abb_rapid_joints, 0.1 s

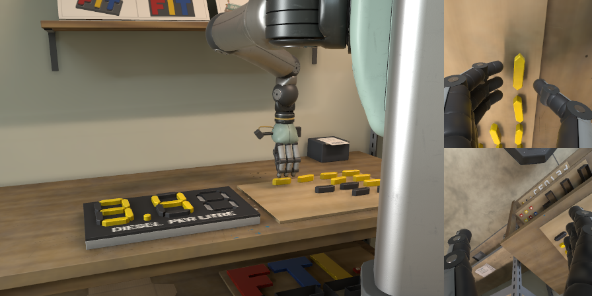R joints 129 36 -112 132 -70 24 94, 396 -144 277, 0 0 -100, 0 100 0, 126, tips 0 -75 145, 23 74 147, 0 74 147, -23 74 147. L joints 88 42 -108 75 -72 3 -26, 593 335 57, -1 1 -100, 86 51 0, 41, tips 0 30 145, 23 -28 147, 0 -28 147, -23 -28 147. Torso joints 784. Base. Camera -683 145 425, 93 28 -23, 29 -96 -1
T_ROB_R: MoveAbsJ [128.6,35.7,-112.5,131.6,-70.4,23.7,93.8], vmax, fine, tool0;
T_ROB_R: g_MoveTo 126.1;
T_ROB_R: Set_thumb [0.0,-75.3,145.1];
T_ROB_R: Set_index [23.0,73.6,146.7];
T_ROB_R: Set_middle [0.0,73.6,146.7];
T_ROB_R: Set_ring [-23.0,73.6,146.7];
T_ROB_L: MoveAbsJ [88.0,41.9,-107.8,74.9,-71.6,3.2,-25.6], vmax, fine, tool0;
T_ROB_L: g_MoveTo 40.9;
T_ROB_L: Set_thumb [0.0,30.3,144.9];
T_ROB_L: Set_index [23.0,-28.2,146.5];
T_ROB_L: Set_middle [0.0,-28.3,146.6];
T_ROB_L: Set_ring [-23.0,-28.5,146.6];
Set_torso [784.0];
Set_base [0.0,0.0,0.0];

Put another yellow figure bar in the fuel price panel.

T_ROB_R: MoveAbsJ [128.5,35.7,-112.5,131.4,-70.4,23.7,93.7], vmax, fine, tool0;
T_ROB_L: MoveAbsJ [87.1,41.6,-108.0,74.2,-70.7,2.9,-25.8], vmax, fine, tool0;
T_ROB_L: g_MoveTo 38.4;
T_ROB_L: Set_thumb [0.0,28.3,144.9];
T_ROB_L: Set_index [23.0,-26.2,146.5];
T_ROB_L: Set_middle [0.0,-26.3,146.6];
T_ROB_L: Set_ring [-23.0,-26.5,146.5];
Set_base [0.1,0.1,0.0];
